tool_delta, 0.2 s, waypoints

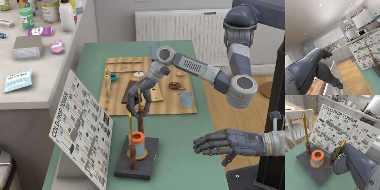R -37 853 1192, 3 94 -34, -99 -3 -17, 13, tips 14 32 124, 24 60 125, 7 61 125, -10 43 56, -22 42 51. L 166 724 818, -71 69 12, 70 71 9, 96, tips 15 12 123, 21 -106 124, 4 -106 125, -13 -107 122, -28 -104 102. Base. Camera 1013, -2 54 84, 100 3 0

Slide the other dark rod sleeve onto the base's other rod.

R488499534500500500487t500516495i499495498m499489495r500499500l501500500 L500500500 B500500500
